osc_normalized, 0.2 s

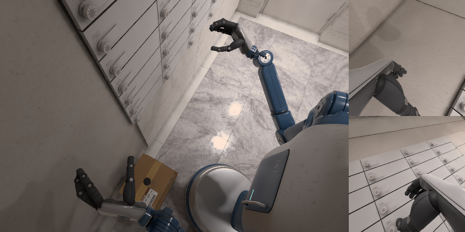R 572 -574 1142, 85 51 -11, 49 -71 51, 81, tips 21 15 177, 30 117 178, 6 117 178, -18 119 173, -39 126 155. L 628 201 1189, 78 -62 -6, -59 -72 -37, 136, tips 21 15 175, 30 -148 177, 6 -149 178, -18 -150 173, -40 -147 146. Camera 396 166 1823, 19 -35 -92, -87 -49 1

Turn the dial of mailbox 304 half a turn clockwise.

[0.054, 0.073, -0.068, -0.215, -0.081, -0.043, 0.07, 0.000, 0.036, 0.000, 0.000, -0.046, 0.000, 0.000, -0.044, 0.000, 0.000, -0.041, 0.000, 0.001, -0.039, -0.003, 0.000, 0.000, 0.000, 0.000, 0.000, 0.000, -1.00, 0.000, 0.000, 0.000, 0.000, 0.000, 0.000, 0.000, 0.000, 0.000, 0.000, 0.000, 0.000, 0.000, 0.000, 0.000]
